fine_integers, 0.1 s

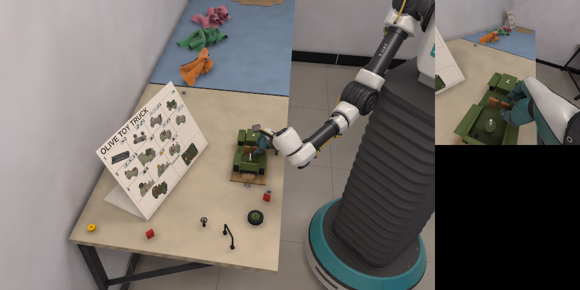R 501 -322 866, 28 -34 -90, -72 -69 4, 5, tips 15 33 124, 15 61 126, 7 44 73, -10 41 64, -21 39 58. Base. Camera 1208 413 1877, -42 -58 -70, -81 59 -1
50135,-32238,86626,26499,-11096,5869,470,1483,3276,12446,1536,6096,12592,668,4395,7284,-995,4076,6372,-2134,3948,5755,0,0,0

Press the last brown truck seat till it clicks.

50205,-32259,86617,26858,-11306,5503,472,1486,3283,12395,1517,6047,12601,568,4398,7455,-995,4076,6572,-2166,3961,5897,-5,10,-6
